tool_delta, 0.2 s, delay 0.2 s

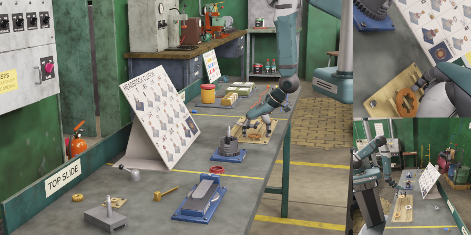R 294 524 1744, 3 98 21, -99 0 13, 48, tips 15 4 124, 15 90 126, 6 43 75. Base. Camera 543, -1 25 97, 100 2 0

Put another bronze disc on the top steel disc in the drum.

R501500500500500500495t500506500i500496500m500500500 B500500500
